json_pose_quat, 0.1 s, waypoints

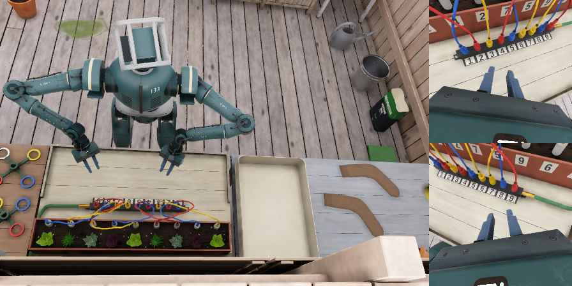R 380 -210 181, 49 31 -82, 53 -85 0, 27. L 382 124 179, 49 -30 -82, -52 -85 0, 27. Base. Camera 1037 92 1775, -45 15 -88, 3 99 16
{"right": {"position": [0.380, -0.210, 0.181], "rotation": [0.083, -0.915, -0.265, -0.291], "gripper": 0.027}, "left": {"position": [0.382, 0.124, 0.179], "rotation": [0.082, 0.918, -0.259, 0.290], "gripper": 0.027}, "base": [0.000, 0.000, 0.000]}

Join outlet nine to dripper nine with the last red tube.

{"done": true}
